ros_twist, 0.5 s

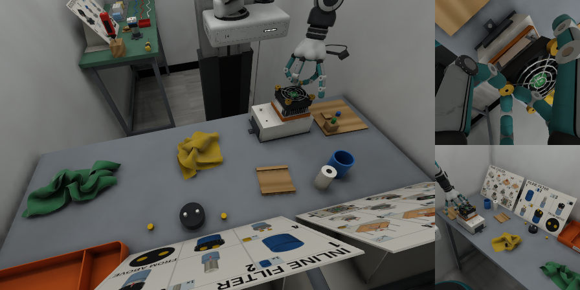R 421 157 150, 22 -20 -95, -4 -98 20, 17, tips 0 -17 131, 89 -29 145, 9 13 132, -11 12 132, -90 -29 145. Base. Camera 979 -234 578, -64 9 -76, 20 98 -6

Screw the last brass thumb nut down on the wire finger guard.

twist: {linear: {x: 0.001, y: 0.000, z: -0.001}, angular: {x: -0.40, y: 0.40, z: 1.84}}
gripper: {position: 0.021}
thumb: {thumb_x: 0.000, thumb_y: -0.004, thumb_z: 0.001}
index: {index_x: 0.000, index_y: 0.000, index_z: 0.000}
middle: {middle_x: 0.002, middle_y: 0.003, middle_z: 0.000}
ring: {ring_x: -0.002, ring_y: 0.002, ring_z: 0.000}
little: {little_x: 0.000, little_y: 0.000, little_z: 0.000}
cmd_vel: {linear: {x: 0.000, y: 0.000}, angular: {z: 0.000}}
